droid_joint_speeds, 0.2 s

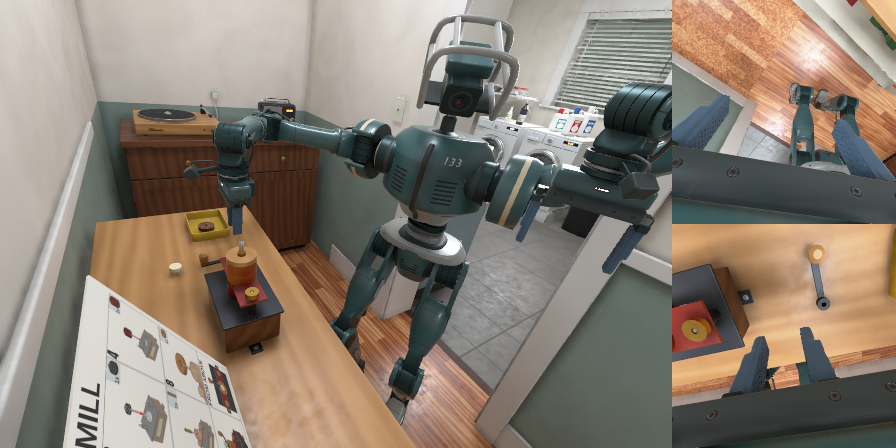R joints 99 55 -92 91 -85 96 61, 493 -310 148, 0 0 -100, -41 -91 0, 35. L joints -11 127 34 108 131 -95 35, 357 312 316, 0 0 -100, 0 -100 0, 110. Torso joints 371. Base. Camera 912 220 529, -76 -45 -47, -56 82 13

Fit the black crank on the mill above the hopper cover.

[-0.33, 0.52, -0.12, 0.34, -0.23, -0.33, -0.19, 0.68, 0.00, 0.00, 0.00, 0.00, 0.00, 0.00, 0.00, 0.00, 0.000, 0.000, 0.000, 0.00]
